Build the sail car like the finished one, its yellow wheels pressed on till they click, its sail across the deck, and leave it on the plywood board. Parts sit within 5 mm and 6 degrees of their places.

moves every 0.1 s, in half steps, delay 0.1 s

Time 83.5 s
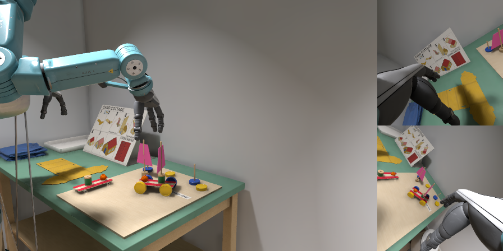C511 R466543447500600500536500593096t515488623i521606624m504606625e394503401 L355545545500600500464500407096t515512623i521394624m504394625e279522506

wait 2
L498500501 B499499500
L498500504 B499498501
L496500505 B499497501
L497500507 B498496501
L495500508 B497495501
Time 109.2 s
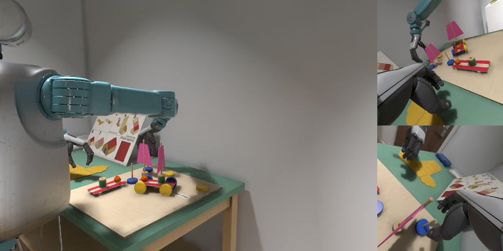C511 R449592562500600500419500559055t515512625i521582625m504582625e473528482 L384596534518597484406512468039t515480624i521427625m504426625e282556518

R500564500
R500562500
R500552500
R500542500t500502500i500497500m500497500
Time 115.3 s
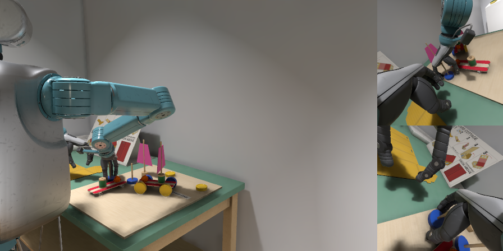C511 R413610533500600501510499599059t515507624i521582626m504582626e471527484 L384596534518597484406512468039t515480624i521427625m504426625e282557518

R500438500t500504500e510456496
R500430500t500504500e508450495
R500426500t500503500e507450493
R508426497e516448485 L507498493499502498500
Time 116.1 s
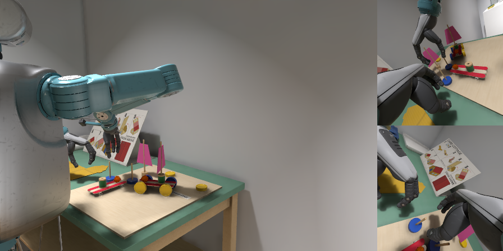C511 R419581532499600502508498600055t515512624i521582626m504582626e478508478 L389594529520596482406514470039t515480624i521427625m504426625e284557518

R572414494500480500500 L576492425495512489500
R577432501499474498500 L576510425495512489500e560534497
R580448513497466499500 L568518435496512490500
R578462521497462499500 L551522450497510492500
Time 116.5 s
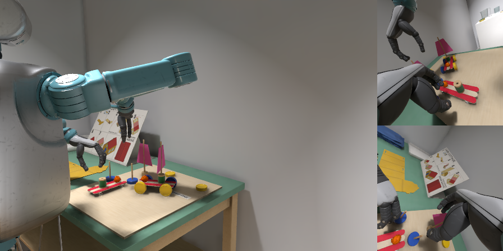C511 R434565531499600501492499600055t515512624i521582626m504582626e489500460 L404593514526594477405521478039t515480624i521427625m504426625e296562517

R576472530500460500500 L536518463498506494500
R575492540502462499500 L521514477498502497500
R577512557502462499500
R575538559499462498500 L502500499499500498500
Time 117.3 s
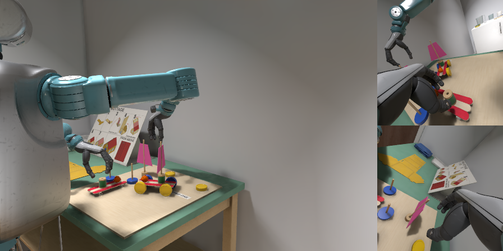C511 R463574547499600500442499582055t515512624i521582626m504582626e491511459 L411596508528592475405524481039t515480624i521427625m504426625e303566515

R544604495501466497500e486568526
R541596497501470497500e479564530
R537586498501472497500e474558533
R529570498500478500500e473548532
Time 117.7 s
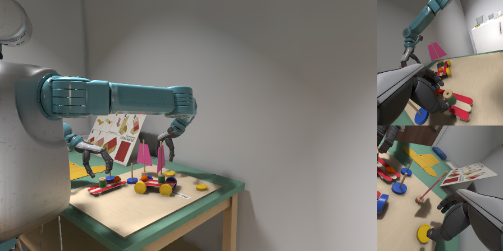C511 R472595547499600500426500567055t515512624i521582626m504582626e488524465 L411596508528592475405524481039t515480624i521427625m504426625e303566515

R521548499500484500500
R512526500502490499500
R504512500
hold
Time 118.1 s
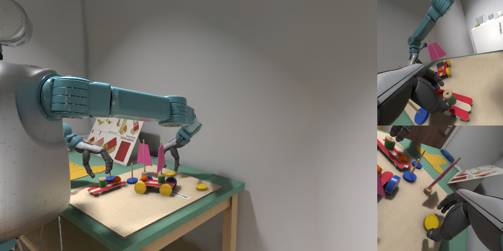C511 R476604546499600500419499559055t515512624i521582626m504582626e483532470 L411596508528592475405524481039t515480624i521427625m504426625e303566515

hold
hold
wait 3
R501510502 L503512498
R501522502499500498500t500503500i500497500m500497500 L507526493
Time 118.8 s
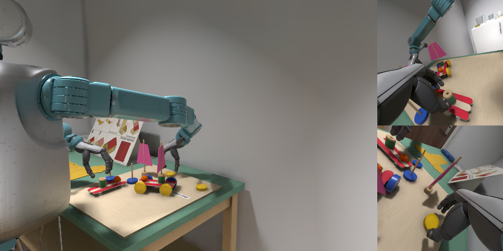C511 R476604547499600500419499559055t515512624i521582626m504582626e483532470 L411596508528592475405524481039t515480624i521427625m504426625e303566515

R498528501t500505500i500495500m500495500 L511534491503502501500
R500524500i500495500m500495500 L509532492t500497500i500503500m500503500
R500518500t500504500i500495500m500495500 L507524493500500500500t500495500i500505500m500505500
R500512500t500504500i500494500m500495500 L504514495i500505500m500505500
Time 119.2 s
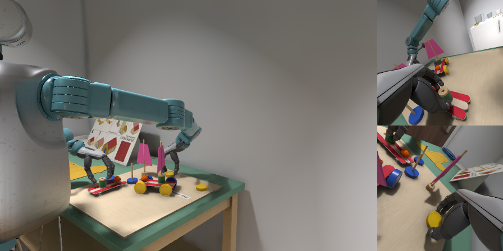C511 R476609547500600500419500559047t515515624i521577626m504577626e481535472 L413602506528593475405524482037t515480624i521427625m504427625e304569513

R500508500t500504500i500494500m500495500 L502506499t500496500i500505500m500505500
Rt500501500i500499500m500499500 Lt500497500i500505500m500505500
Rt500507499i500496499m500499499 Lt500497500i500505500m500505500
Rt501514498i499492498m500497499 Lt500497500i500505500m500505500
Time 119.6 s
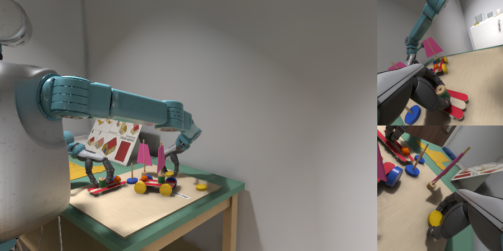C511 R476610547500600500419500559042t515517625i521573626m504573626e480536473 L413604506528593475405524482026t515474624i521434625m504433625e305570513

Rt501518496i499489497m500495498 Lt500501500i500500499m500505500
Rt501517497 Lt500498499i500503499m500501499
Rt501518497i500488498m500493499 Lt501491498i500506498m500502498
Rt501517497 Lt501487497i500508498m500503498
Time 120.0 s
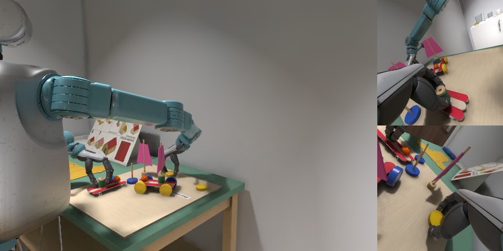C511 R476611547500600500419500559039t515519624i521572625m504573625e480536472 L414604506528593475405524482023t515475624i521436625m504437626e305570513

hold
Li499507498
Lm500504499
L500492500t501488497i499508498
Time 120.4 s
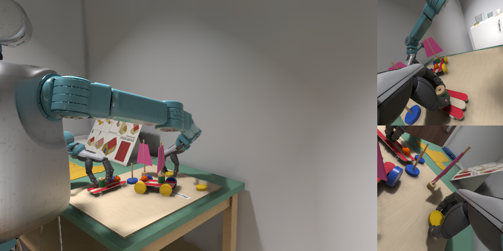C511 R476610547500600500419500559039t515519624i522572626m503573625e480536472 L413604506528593475405524482020t515472624i521437625m504437625e305570513

L500478500503502501500
L503468501509504504500
L503470501518510505500t501487497
L503476501526514507500
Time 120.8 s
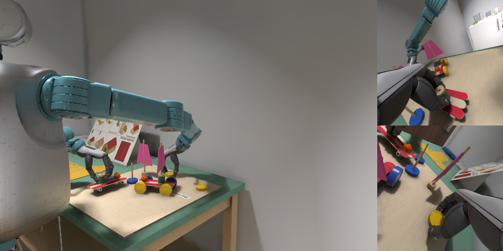C511 R476610547500600500419500559039t515519624i522572626m503573626e480536472 L414600506526594479404523485020t515472624i521438625m504437625e305568514

L503478501530516509500m501505498
L504476500533518510500t501486496i499508497
L504476500534518512500
L503476501534518512500
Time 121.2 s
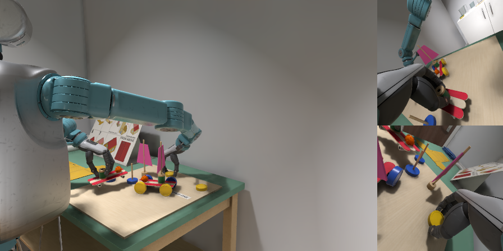C511 R476610547500600500419500559039t515519624i522572626m503573626e480536472 L414595507518598497402518501020t515472624i521438625m504437625e310563518

L504476500533518510500t501485496i500509498
L504476500533518510500
L502478499534518512500i500509497
L503478501534516512500m500506498
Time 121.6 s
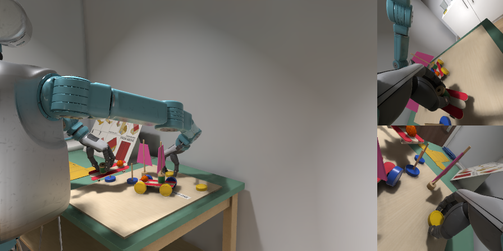C511 R476610547500600500419500559039t515519624i522572626m503573626e480536472 L414590508511598519402508517019t515472624i521438625m504437625e316556522

L503478501533518510500
L503480501533518510500
L502484503533518510500
L504486507533516510500
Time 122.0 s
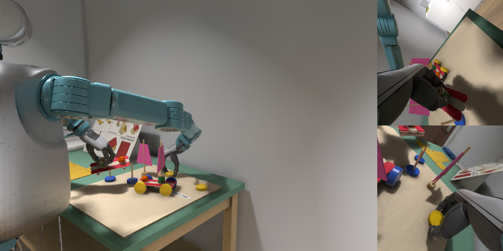C511 R476610547500600500419500559039t515519624i522572626m503573626e480536472 L415585509507591541405494530018t515472624i522440624m504437625e322549525

L505490508533516510500
L506496513534518512500
L506500517534518512500
L506502517533518510500e521470503
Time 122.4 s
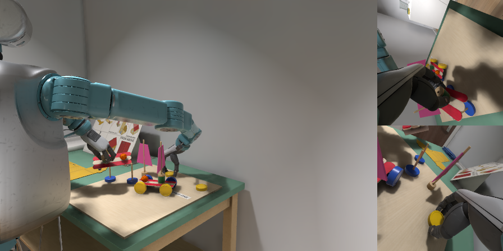C511 R476610547500600500419500559039t515519624i522572626m503573626e480536472 L415583512507579561410479538018t515472624i522440624m504437625e327543526

L506504517533518510500
L506504520533518510500
L506504520533516510500
L506504520533516510500i499506498m500506497
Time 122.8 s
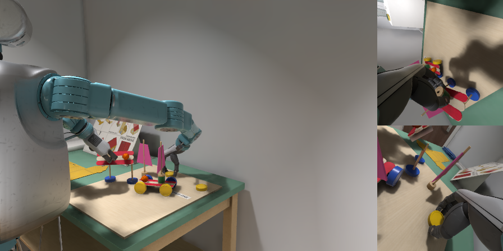C511 R476610547500600500419500559039t515519624i522572626m503573626e480536472 L417584516510564577418462542018t515472624i522440624m504437625e331538527

L506504520533518510500
L506502520531518511500
L504502517527514509500e507506496
L503504512523512507500e500520493
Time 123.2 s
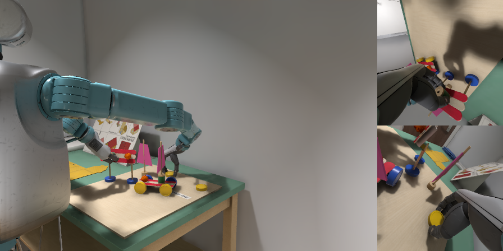C511 R476610547500600500419500559039t515519624i522572626m503573626e480536472 L418584521516546587426446541018t515472624i521440624m504437625e334534526

L501504509515508505500e498522494
L502502506509504504500e498512497
hold
hold
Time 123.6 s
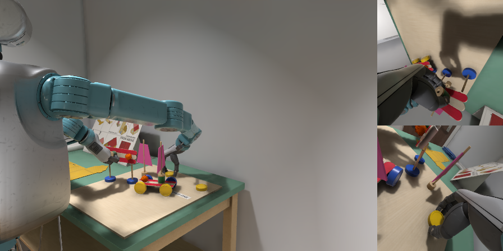C511 R476610547500600500419500559039t515519624i522572626m503573626e480536473 L418584523519537591430440539018t515472624i521440624m504437625e334538525

hold
hold
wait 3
Rt502517497i498488497m501493498 L500492500502500499500
L500486500505500497500t500485496
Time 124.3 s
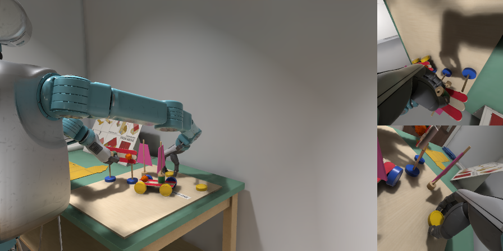C511 R476610547500600500419500559039t515519624i522572626m503573626e480536473 L418584523519537591430440539018t515472624i521440624m504437625e334538525

L498494501509500492500
L498506501514502489500
L498514501516502488500
L499514503514500489500
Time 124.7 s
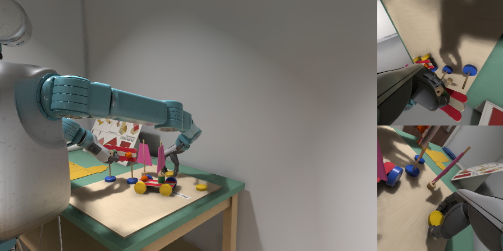C511 R476610547500600500419500559039t515518624i521572625m504573625e480536473 L418583523521529593427442535018t514471624i521440624m504437625e334539525

L498512501511500491500
L500508500507500493500
hold
L500502500502500499500
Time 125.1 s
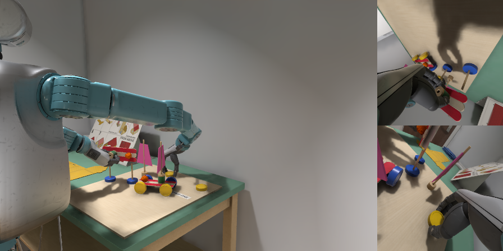C511 R476610547500600500419500559039t515518624i521572625m504573625e480536473 L418585523523521595423444531018t514471624i521440624m504436625e333542524

L500500500
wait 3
Rt501518496i500489497
hold
hold
L498506501501500497500
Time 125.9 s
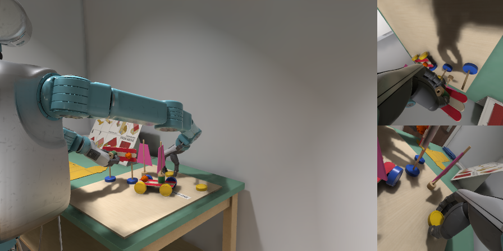C511 R476610547500600500419500559039t515519624i521572625m504573625e480536473 L418585523523520595423444531018t514471624i521440624m504436625e333542524

L498514501500500493500
L498520501
L501522502
L501522502
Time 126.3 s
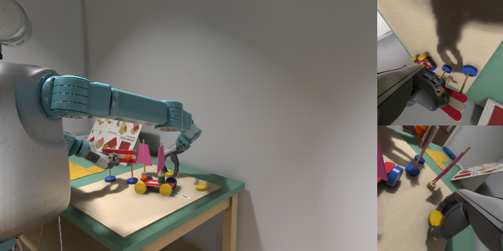C511 R476610547500600500419500559039t515518624i521572625m504573625e480536473 L418587523524520595421446531018t514471624i521440624m504436625e332544524

L500520500
L500512500
hold
Lt502485495m501507497
